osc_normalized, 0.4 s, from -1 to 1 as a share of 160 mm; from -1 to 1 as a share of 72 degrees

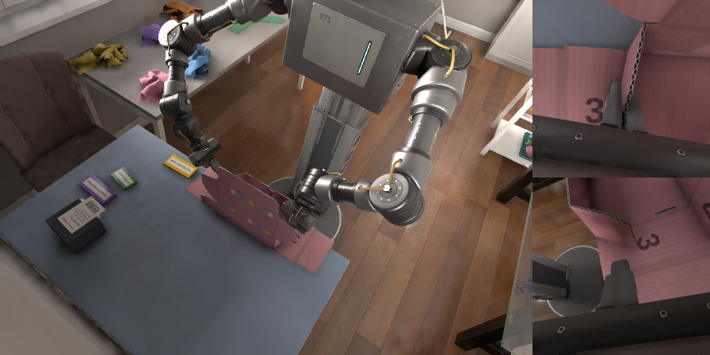R 403 -200 37, -3 74 -67, 100 -2 -6, 0. L 451 126 18, 42 -5 -91, -11 -99 0, 2. Base. Camera 961 304 1016, -53 -30 -79, -60 79 10

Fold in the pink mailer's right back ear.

[0.449, -0.055, 0.001, 0.097, 0.021, -0.088, 1.00, 0.000, 0.000, 0.000, 0.000, 0.000, 0.000, 0.99, 0.000, 0.000, 0.000]
